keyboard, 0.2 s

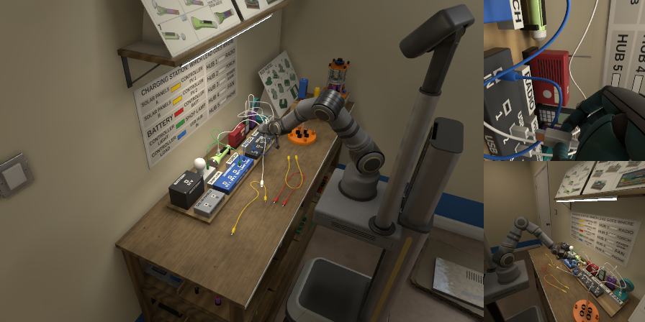R 117 866 1382, 24 72 66, -90 -10 43, 1, tips 12 29 91, 16 46 93, 6 38 52. Base. Camera 1002, 0 60 80, 100 0 0

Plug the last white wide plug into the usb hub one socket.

> a16 f16 w16 i2 l1 x1
